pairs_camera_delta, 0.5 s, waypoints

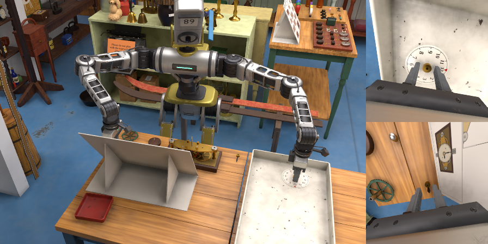R -299 114 1535, 0 80 60, -25 58 -78, 28. L 465 219 1428, 0 81 59, -33 56 -76, 36. Base. Camera 1049, 0 -80 -59

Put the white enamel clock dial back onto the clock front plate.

R: position x=+0 y=+0 z=+0 | L: position x=+0 y=+1 z=+0 rotation rx=+0.5 ry=+0.0 rz=+0.0 grip=-36
